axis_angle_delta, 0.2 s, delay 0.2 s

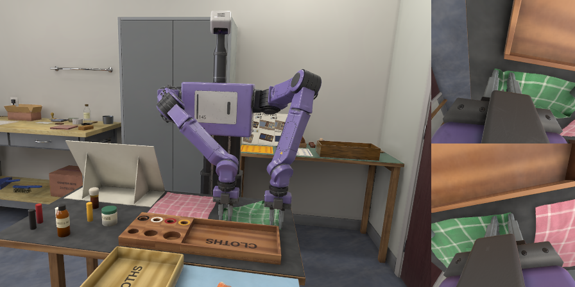R 428 108 14, 1 0 -100, 3 -100 0, 23. L 426 299 13, 1 0 -100, 2 -100 0, 22. Base. Camera 1502 260 533, -96 -18 -20, -19 98 3

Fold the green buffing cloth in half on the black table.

right position: 0.0 0.5 -0.4; rotation: -0.55 0.09 -0.83 0.5; gripper: 0.8
left position: 0.0 -0.3 -0.4; rotation: -0.36 0.93 -0.05 0.4; gripper: 0.8
base: 0.0 0.0 0.0
